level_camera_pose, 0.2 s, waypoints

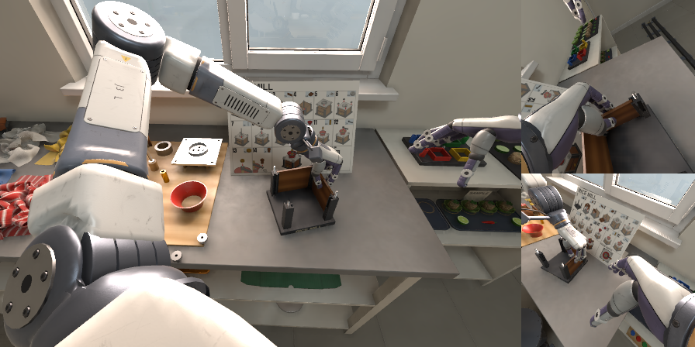R 384 320 366, -40 90 -15, -36 0 93, 96, tips 15 -12 123, 21 106 124, 4 106 125, -13 107 122, -28 104 102. L 177 453 433, 5 99 -10, -96 2 -26, 3, tips 14 -35 124, 24 -53 126, 6 -54 125, -10 -40 61, -21 -40 55. Base. Camera 540, 0 69 72, 100 0 0
R596580341460590485464500593096t500500500i500500500m500500500r500500500l500500500 L544613358505599490404502474003t500500500i500500500m500500500r500500500l500500500 B500500500

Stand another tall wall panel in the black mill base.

R596580342 L544614358504599490403502474009t500504500i500496500m500496500r500500502l500501501
